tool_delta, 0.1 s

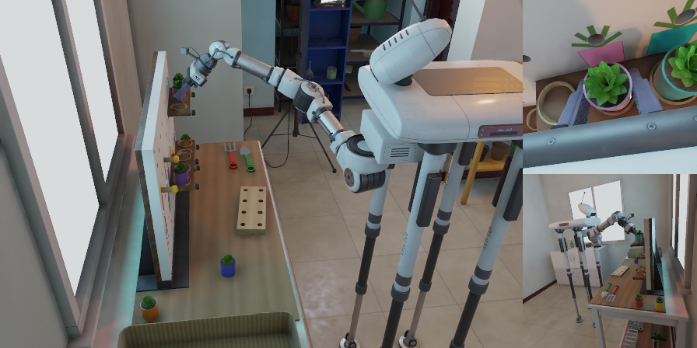R -307 721 1640, -71 70 -9, -12 1 99, 47. Base. Camera 1116, 0 55 83, 100 0 0

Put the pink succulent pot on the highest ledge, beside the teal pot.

R500499501500500500515
